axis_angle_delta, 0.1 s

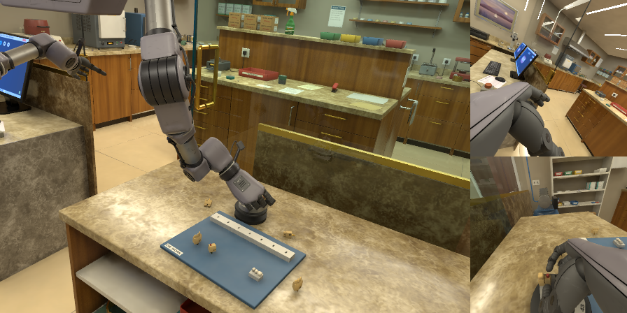R 86 -552 54, 51 -35 -79, -63 -78 -6, 12, tips 14 26 109, 22 63 109, 5 44 67, -12 42 58, -28 39 53. L 422 217 310, 80 -37 -47, -43 -90 -3, 96, tips 15 12 123, 26 -105 124, 5 -106 125, -16 -106 122, -40 -102 103. Base. Camera -833 -629 580, 91 17 -39, 22 -97 9

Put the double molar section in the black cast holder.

right position: 0.0 0.0 0.0; gripper: 1.2; thumb: 0.1 0.1 0.0; index: 0.1 0.2 0.0; middle: 0.0 0.0 0.5; ring: 0.0 -0.1 0.5; little: 0.0 -0.2 0.5
left position: 0.0 0.0 0.0
base: 0.0 0.0 0.0
